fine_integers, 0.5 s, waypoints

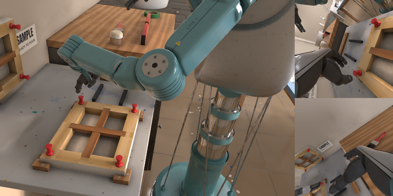R 460 -44 348, 7 87 -49, 86 -30 -41, 96, tips 15 -12 123, 21 106 124, 4 106 125. L 470 305 110, 37 0 -93, 0 100 0, 39, tips 15 -19 124, 24 -73 125, 7 -74 125. Base. Camera -25 917 579, 31 -78 -54, -90 -43 10
45982,-4372,34801,-18946,-10359,-6903,9600,1501,-1199,12308,2122,10561,12426,403,10631,12533,47004,30511,10978,-68,27611,-50,3913,1536,-1939,12432,2376,-7324,12512,677,-7381,12506,0,0,0

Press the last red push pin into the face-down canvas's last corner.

45980,-4381,34789,-18952,-10358,-6903,9600,1500,-1198,12309,2123,10560,12426,403,10630,12534,43669,28297,18136,-80,27687,-97,4047,1548,-1870,12428,2374,-7405,12511,673,-7377,12503,-2,-2,0
